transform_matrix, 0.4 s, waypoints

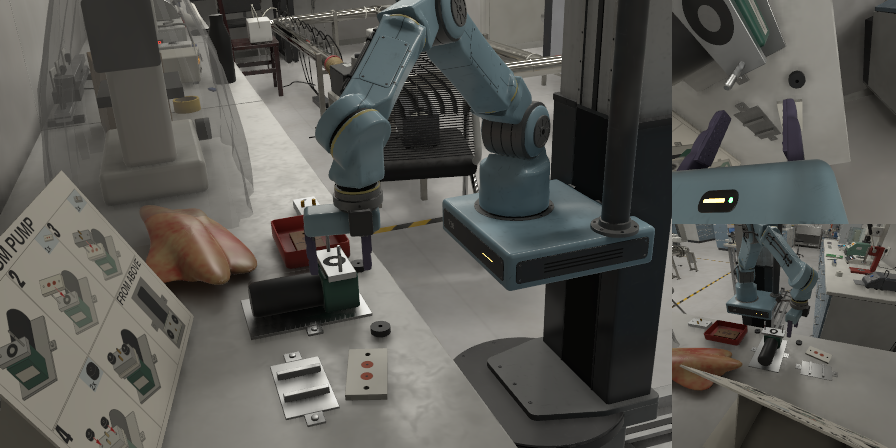R 514 402 110, -1 -1 -100, -98 22 1, 65. Camera 754 1292 570, -21 -89 -40, -96 26 -8
matrix: -0.222 -0.975 -0.008 0.514 -0.975 0.222 -0.005 0.402 0.007 0.007 -1.000 0.110; gripper: 0.065

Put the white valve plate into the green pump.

matrix: -0.313 -0.950 -0.005 0.519 -0.950 0.313 -0.002 0.532 0.003 0.005 -1.000 0.047
